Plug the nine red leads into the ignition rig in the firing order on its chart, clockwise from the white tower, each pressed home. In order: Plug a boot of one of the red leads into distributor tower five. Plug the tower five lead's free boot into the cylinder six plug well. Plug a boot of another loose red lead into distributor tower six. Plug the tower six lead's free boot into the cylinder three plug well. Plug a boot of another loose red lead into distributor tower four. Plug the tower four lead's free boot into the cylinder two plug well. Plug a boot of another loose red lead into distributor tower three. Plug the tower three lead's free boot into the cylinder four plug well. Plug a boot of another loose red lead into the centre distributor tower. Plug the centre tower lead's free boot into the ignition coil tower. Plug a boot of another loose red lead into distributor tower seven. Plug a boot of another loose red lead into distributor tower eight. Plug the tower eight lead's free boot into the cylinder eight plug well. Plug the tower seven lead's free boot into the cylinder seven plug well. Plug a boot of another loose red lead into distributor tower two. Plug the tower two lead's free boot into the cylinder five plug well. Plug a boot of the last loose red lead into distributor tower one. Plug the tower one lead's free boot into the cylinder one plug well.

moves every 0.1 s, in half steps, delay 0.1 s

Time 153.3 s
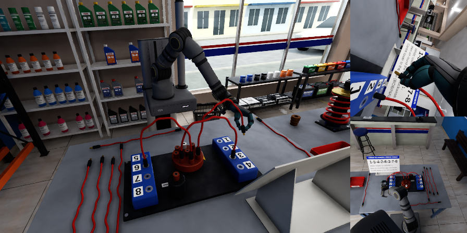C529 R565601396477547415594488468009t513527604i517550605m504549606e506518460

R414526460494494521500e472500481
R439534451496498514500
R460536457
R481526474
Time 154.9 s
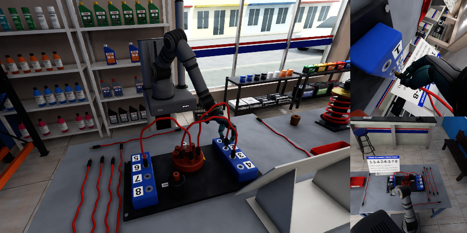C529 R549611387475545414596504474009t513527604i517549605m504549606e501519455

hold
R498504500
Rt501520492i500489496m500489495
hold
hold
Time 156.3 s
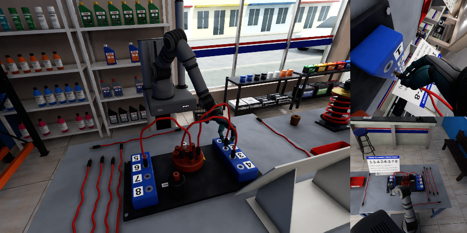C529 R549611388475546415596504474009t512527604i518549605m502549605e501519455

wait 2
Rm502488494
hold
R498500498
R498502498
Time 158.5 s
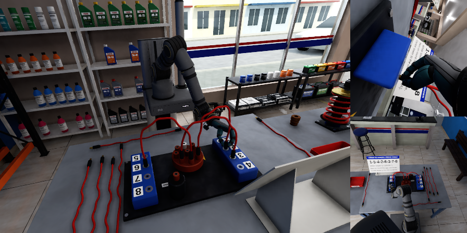C529 R549616388484545412596484475008t508528604i517548604m508550606e500526449

R496512500503500506500
R498512498505500511500
R498512496506500515500i496487494m501485493
R496512496508502515500
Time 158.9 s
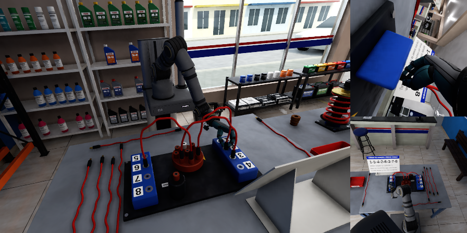C529 R549616388483544412596487475008t508528604i521546604m503551607e501526449

R494510495507500513500
hold
hold
hold
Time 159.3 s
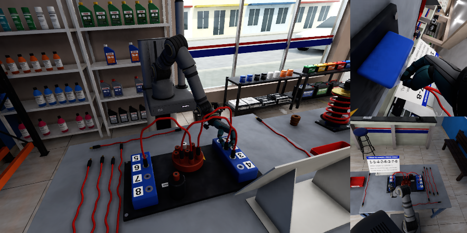C529 R550617388480546413597494475008t507528603i517547604m505551606e501524450

R497504494505502511500
R497500494506502521500t507520492i500490496m499490495
R497500494506502519500t502507498i500497499m500497499
Rt499500500i500501500m500501500
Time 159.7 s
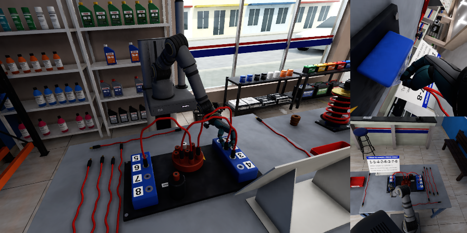C529 R550617388477546414597500475008t508528604i517547604m505550606e502523452

Rt499500500m501502500
Rt499499500i499501500m501502500
Rt499499499i500502500m501503500
Rt500495499i500506500m500507499
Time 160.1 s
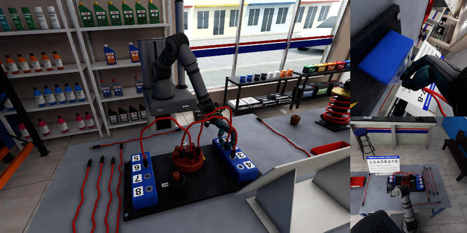C529 R550617388475546415597505474013t507525604i517549604m505553606e503523453

Rt503492500i500512501m499508499
Rt504494501i500514501m498505499
Rt504497501i501513501
R500498502i501510501e494500497
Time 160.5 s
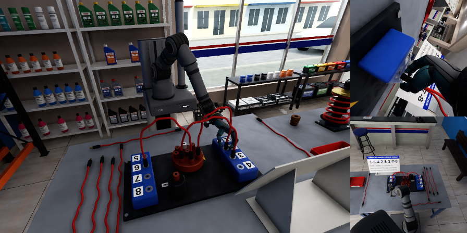C529 R549617387475546415596505474029t510519604i517560605m504560605e502523453

R506486519t502501500
R510470537
R514452552i500497500
R516440558i500493500
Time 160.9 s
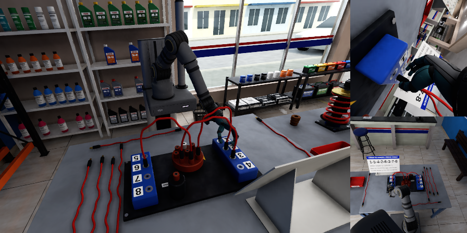C529 R550613392475546415596505474032t512519604i518568605m504560605e502520454

R516442554i500493500
R511450543i500495500
R507468525
hold
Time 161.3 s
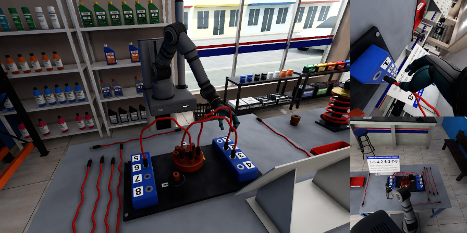C529 R553603401475546415597505474028t512519604i518560605m504560605e501512463

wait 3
R498500500
hold
hold
R494520483490500495500
R488540464481502492500
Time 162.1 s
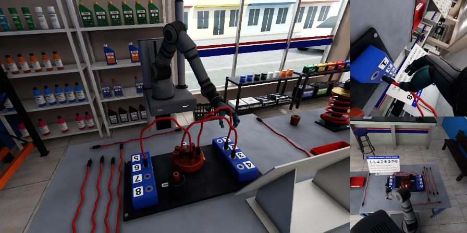C529 R553602402475546415596505474028t512519604i518560605m504560605e501511465

R481556450477502489500
R482556446477502489500
R481544450483502492500
R484532458489502495500
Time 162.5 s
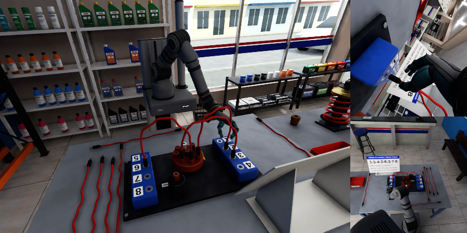C529 R551611394476537410596496473028t512519604i518560605m504560605e505521455

R491516475
R495506489
hold
hold
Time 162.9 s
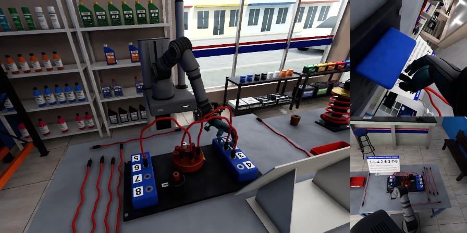C529 R549615388476532408596492472028t512519604i518560605m504560605e506527451

Rt500504500i500495500m500495500
hold
Rt500504500i500495500m500495500
Rt500504500i500494500m500495500
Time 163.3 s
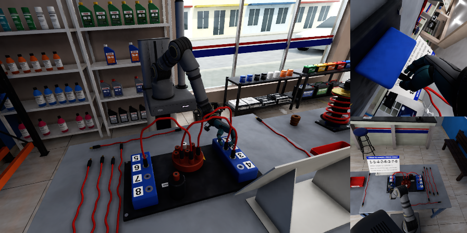C529 R549615388476533409596492472021t513522604i518556605m504556605e506527451

Ri500495500m500495500
Rt500503500i500494500m500500499
Rt500504500i500494499m500501499
Rt500504500i500499499
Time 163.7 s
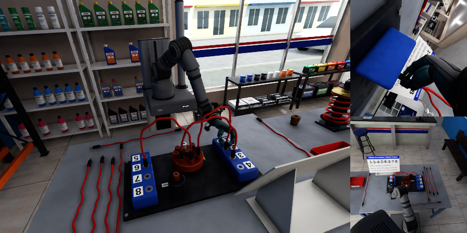C529 R549615388476533408596492472013t513526604i518550606m504553605e506527451

Rt500502500
Rt501507498i499492498m500498500
Rt501514495i499486496m500495499
R498500498t502521491i499482493m500492497
hold
Rt502520492i499483493
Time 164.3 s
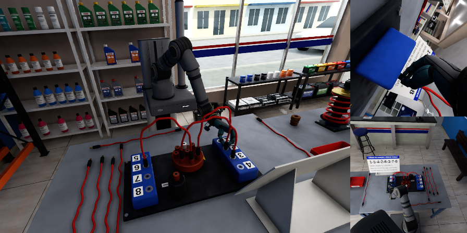C529 R549615389476533408596492472008t513529604i518549606m503552605e506527451

hold
hold
hold
R495500493509500493500e483494494
R493500491515498488500t502516494i496488495m500495498
